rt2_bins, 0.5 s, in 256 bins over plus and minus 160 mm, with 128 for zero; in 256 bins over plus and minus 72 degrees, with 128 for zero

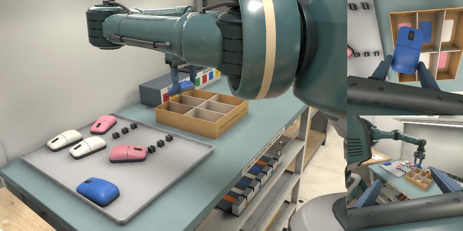R 328 -240 323, 4 100 -7, 93 -1 38, 110. L 496 312 153, 3 2 -100, 56 -83 0, 57. Base. Camera -413 337 455, 91 2 -41, -1 -100 -7

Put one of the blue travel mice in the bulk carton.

0 128 128 128 128 128 128 0 186 108 123 119 141 155 131 128 128 128
